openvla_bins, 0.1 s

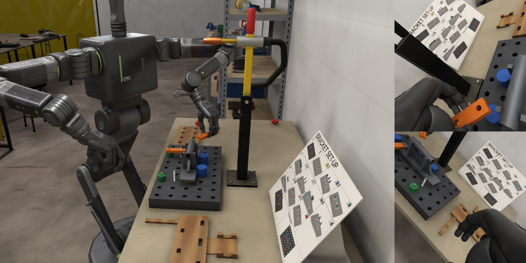R -279 110 1027, 0 92 39, 99 -6 15, 42, tips 15 18 124, 24 75 125, 6 75 125, -10 40 66, -22 39 59. L 42 6 1393, 2 92 38, -72 -26 65, 21, tips 15 -28 124, 24 -64 126, 6 -64 125, -10 -42 56, -22 -42 51. Base. Camera 670, 0 -92 -39

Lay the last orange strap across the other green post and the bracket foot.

128 128 128 128 128 128 112 128 128 128 128 128 128 128 128 128 128 128 128 128 128 128 114 129 111 129 147 136 17 128 128 128 128 128 128 128 128 128 128 128 128 128 128 128 128 128 128
